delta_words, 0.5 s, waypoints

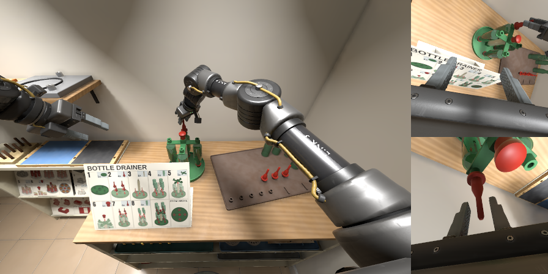R -116 411 619, -36 86 35, -70 0 -71, 34. L -356 277 352, 30 82 49, 90 -41 13, 76. Base. Head -9 40. Camera 711, 0 65 76, 100 0 0

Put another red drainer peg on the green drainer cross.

R right 3 up 9 near 4 ccw 1 L left 1 B500500500 E498500
